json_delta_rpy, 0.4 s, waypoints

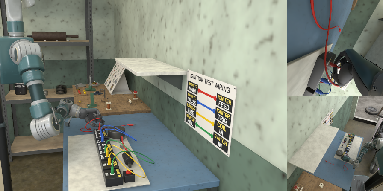R 375 -238 70, 15 -93 -34, 98 18 -7, 0, tips 17 37 105, 20 57 108, 7 45 62, -10 43 56, -22 42 51. Base. Camera -232 -1448 584, 57 78 -25, 81 -59 2

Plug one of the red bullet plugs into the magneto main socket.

{"arm": {"position": {"x": -3.8, "y": -0.6, "z": -13.1}, "rotation": {"roll": 0.0, "pitch": 0.4, "yaw": 0.0}, "thumb": {"thumb_x": 5.1, "thumb_y": 25.7, "thumb_z": -18.3}, "index": {"index_x": 5.1, "index_y": -24.8, "index_z": -20.1}, "middle": {"middle_x": 0.0, "middle_y": 0.1, "middle_z": 0.0}, "ring": {"ring_x": -0.1, "ring_y": 0.3, "ring_z": -0.1}, "little": {"little_x": 0.4, "little_y": 0.0, "little_z": -0.1}}}
